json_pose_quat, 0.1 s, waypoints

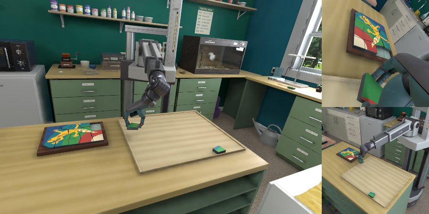R 646 13 70, 0 0 -100, -9 -100 0, 43, tips 15 17 122, 24 76 123, 6 73 123, -7 29 64, -17 31 57. Base. Camera 1405 137 490, -92 0 -38, -4 100 9
{"arm": {"position": [0.646, 0.013, 0.070], "rotation": [0.002, -0.999, 0.045, 0.002], "gripper": 0.043, "thumb": [0.015, 0.017, 0.122], "index": [0.024, 0.076, 0.123], "middle": [0.006, 0.073, 0.123], "ring": [-0.007, 0.029, 0.064], "little": [-0.017, 0.031, 0.057]}, "base": [0.000, 0.000, 0.000]}

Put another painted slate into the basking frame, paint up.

{"arm": {"position": [0.644, -0.029, 0.072], "rotation": [-0.003, -0.986, 0.164, 0.002], "gripper": 0.028, "thumb": [0.016, 0.028, 0.120], "index": [0.023, 0.073, 0.122], "middle": [0.006, 0.065, 0.122], "ring": [-0.008, 0.029, 0.062], "little": [-0.016, 0.030, 0.058]}, "base": [0.001, 0.000, 0.000]}
